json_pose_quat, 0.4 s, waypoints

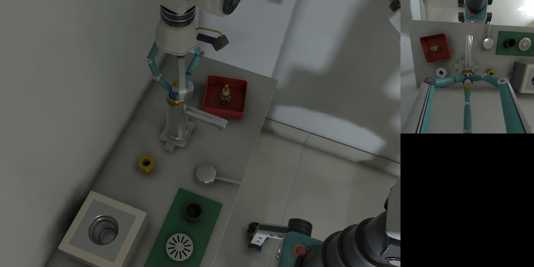R 548 -107 182, 2 2 -100, 50 86 3, 19, tips 0 -14 199, 14 8 199, -15 9 199. Base. Camera 369 355 840, 13 -49 -86, -95 -31 4
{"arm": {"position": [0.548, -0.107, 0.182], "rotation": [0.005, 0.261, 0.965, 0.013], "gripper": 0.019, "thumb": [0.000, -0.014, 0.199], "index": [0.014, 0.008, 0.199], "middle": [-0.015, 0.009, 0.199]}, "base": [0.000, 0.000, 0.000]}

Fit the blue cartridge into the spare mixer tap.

{"arm": {"position": [0.548, -0.106, 0.172], "gripper": 0.004, "thumb": [0.000, 0.000, 0.194], "index": [-0.007, -0.002, 0.190], "middle": [0.007, -0.002, 0.190]}}
